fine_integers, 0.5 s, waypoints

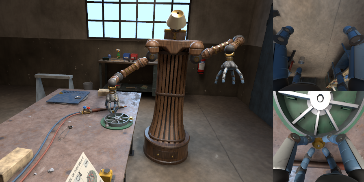R 605 -546 813, 0 0 -100, -14 -99 0, 43, tips 0 -31 179, 31 0 179, 0 32 179, -31 0 179. L 550 479 1163, 32 4 -95, -75 62 -23, 195, tips 0 110 179, 110 0 179, 0 -110 179, -110 0 179. Base. Camera 2243 -31 1571, -94 -16 -31, -18 98 3
60497,-54632,81283,31297,-2259,-70,4312,0,-3121,17863,3127,-17,17880,40,3151,17899,-3111,40,17875,55049,47934,116282,-12473,25350,-1514,19540,0,10975,17883,10978,0,17881,-1,-10980,17880,-10982,2,17880,0,0,0

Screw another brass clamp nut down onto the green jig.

60499,-54727,81273,28473,13261,66,4427,0,-3123,17861,3168,-34,17903,56,3212,17921,-3122,57,17856,55035,47912,116308,-12474,25350,-1508,19540,0,10975,17883,10979,0,17881,-1,-10981,17880,-10983,2,17879,15,-1,3
